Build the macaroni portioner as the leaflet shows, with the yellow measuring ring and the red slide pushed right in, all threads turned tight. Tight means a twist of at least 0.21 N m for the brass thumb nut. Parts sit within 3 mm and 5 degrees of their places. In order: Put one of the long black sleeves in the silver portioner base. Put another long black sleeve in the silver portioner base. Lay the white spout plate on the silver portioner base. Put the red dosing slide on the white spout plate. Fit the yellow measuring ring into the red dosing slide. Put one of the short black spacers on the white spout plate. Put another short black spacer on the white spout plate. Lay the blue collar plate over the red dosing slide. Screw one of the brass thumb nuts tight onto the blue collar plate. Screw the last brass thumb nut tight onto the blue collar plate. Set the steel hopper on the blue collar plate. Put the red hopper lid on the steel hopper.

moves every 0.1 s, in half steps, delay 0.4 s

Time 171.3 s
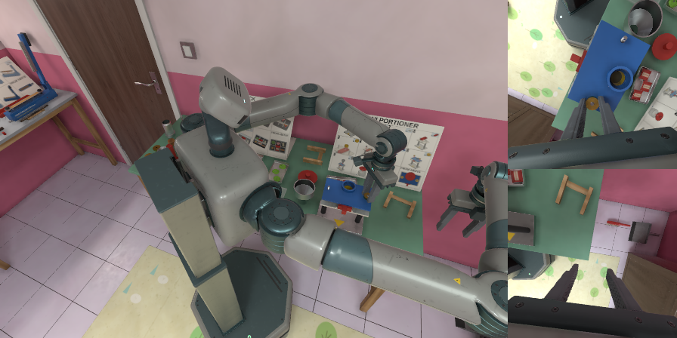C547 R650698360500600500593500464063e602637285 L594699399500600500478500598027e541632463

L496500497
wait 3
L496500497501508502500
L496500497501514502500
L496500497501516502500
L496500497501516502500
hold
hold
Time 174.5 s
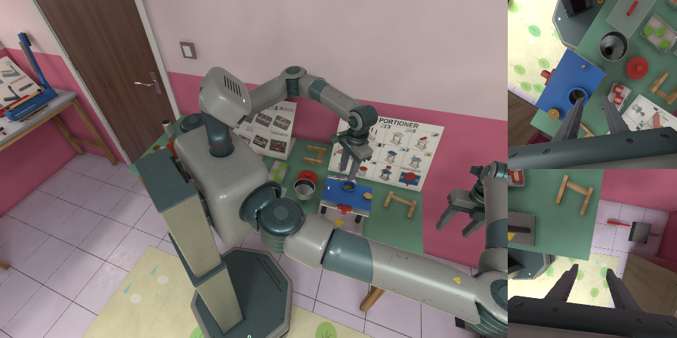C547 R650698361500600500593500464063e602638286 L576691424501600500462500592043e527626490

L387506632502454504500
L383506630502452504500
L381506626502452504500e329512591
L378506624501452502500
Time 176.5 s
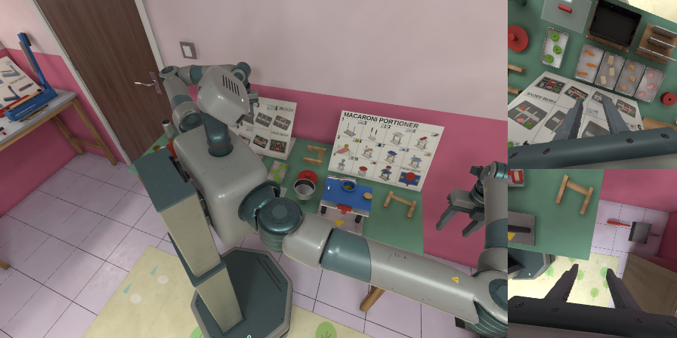C547 R649697360500600500593500464063e602637285 L475694517501600500401501488043e390637527

L369506612503452501500e450514452
L377520615503454501500e466506466
L386538615501456502500e483506482
L404572605502462504500
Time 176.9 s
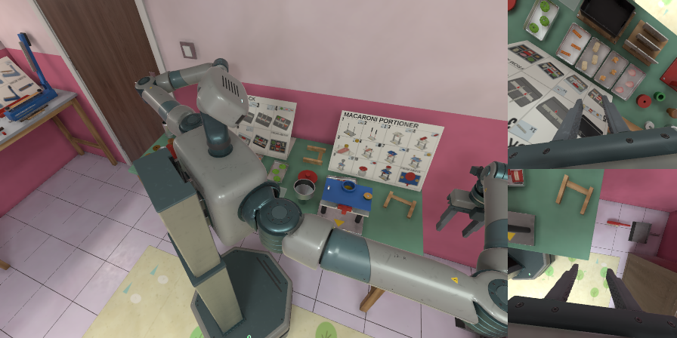C547 R649698360500600500593500464063e602638285 L451694532500600499407500463043e368641512

L420604597504466503500
L432628590504470503500
L439634586503472501500
L447630580503476501500e536498538
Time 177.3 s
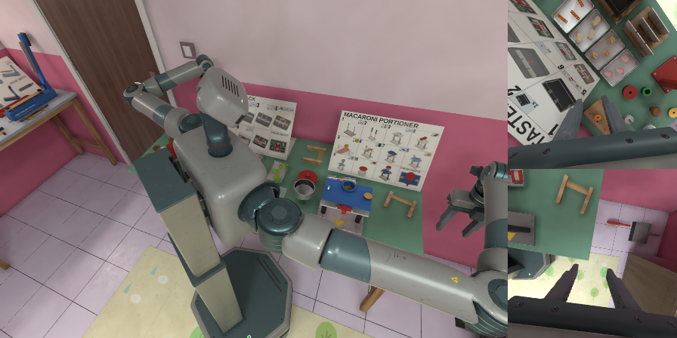C547 R649698360500600500593500464063e602638286 L431697550501600499420500441043e358643503

L455618569504478500500e540502542
L468594551505484502500e543506543
L480570531
L492540515
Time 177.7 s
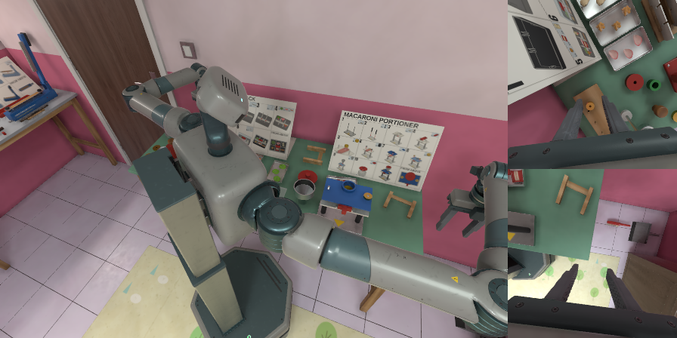C547 R649698360500600500593500464063e602637286 L419715565500600498432499427043e358643502

L498520505
hold
hold
hold
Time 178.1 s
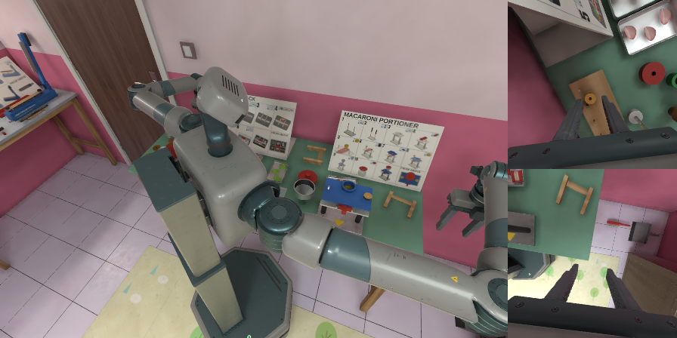C547 R649697360500600500593500464063e602638286 L412731574500600499439499420043e361644506

hold
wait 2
L503500496
hold
hold
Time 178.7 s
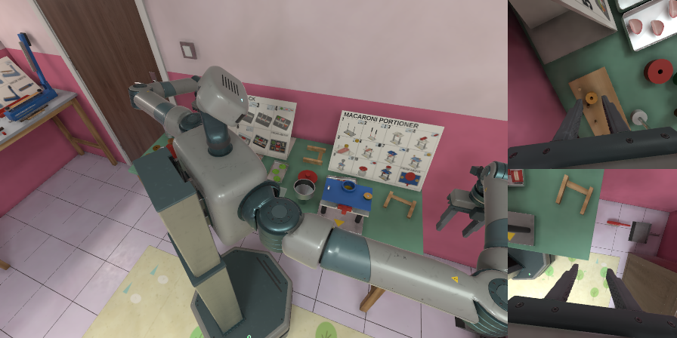C547 R649698360500600500593500464063e602637285 L412734575500600501440500420043e362644506

hold
L500500496
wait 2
L502514495
L502528495
L502540495
L500540496499500498500
L500528496
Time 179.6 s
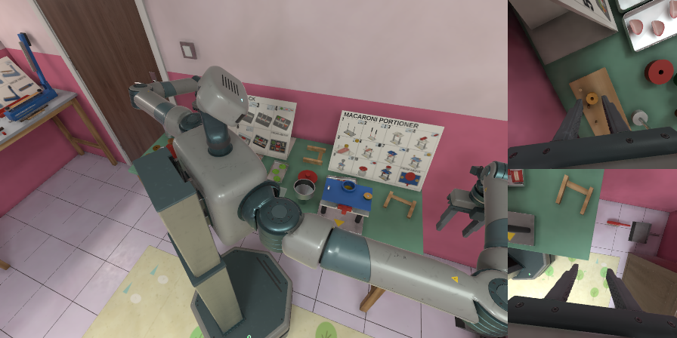C547 R649698360500600500593500464063e602637285 L412734575500600501440500420043e362644506

hold
hold
hold
hold
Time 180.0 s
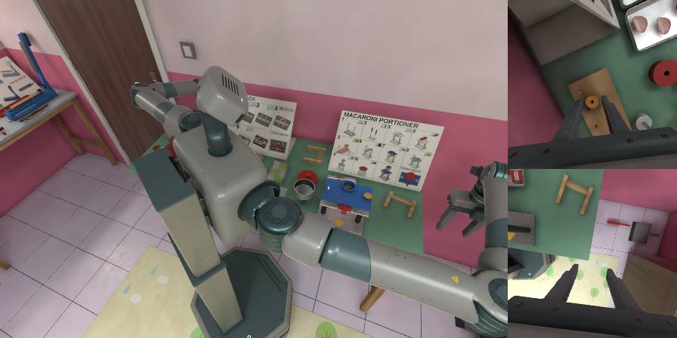C547 R649698360500600500593500464063e602637285 L413739575500600500440500420043e363643508

L500500496500500500460
L500500496500500500460
L500500496500500500471
hold
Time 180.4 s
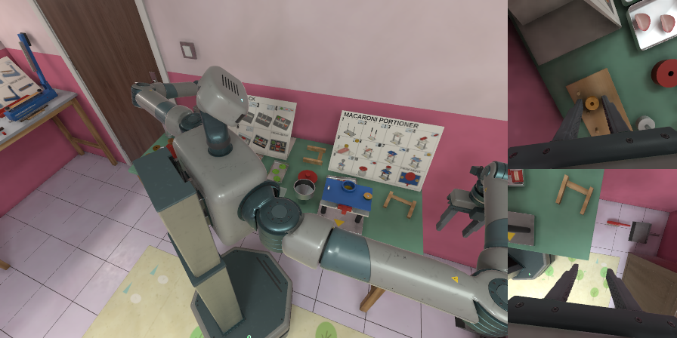C547 R649698360500600500593500464063e602637285 L413741575500600500440500420043e364643508

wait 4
L500492496
L500476496
L502450492500498500500
L509424482500496500500
L521400462500492500500e495504496
L537384437500486500500
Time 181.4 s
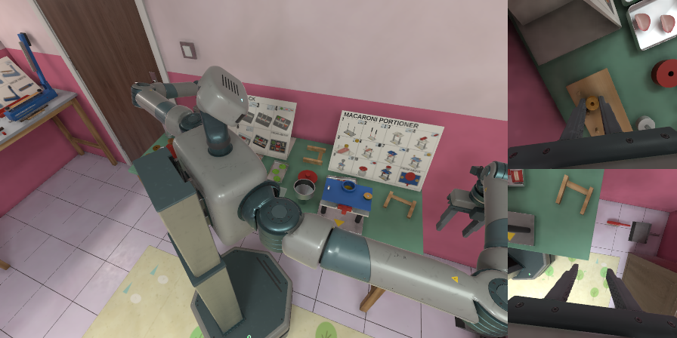C547 R649698360500600500593500464063e602637285 L413741575500600500440500420029e364643508

L550374419498482501500
L557370406498478501500
L563370401498476501500e510500510
L568372398498476501500
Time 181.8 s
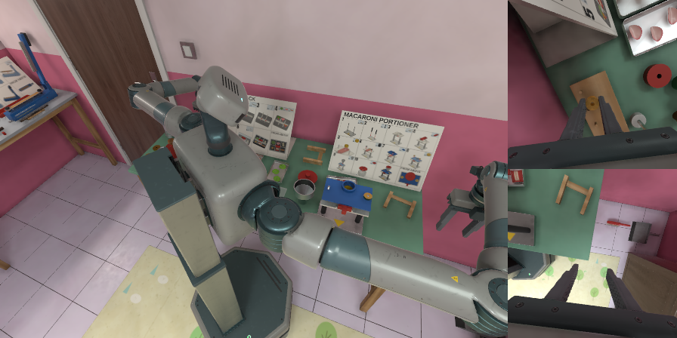C547 R649698360500600500593500464063e602637285 L414731573500600500441500419029e361643505

L580392394498474501500
L594424387497470499500
L613458384497466499500
L626478383497466499500
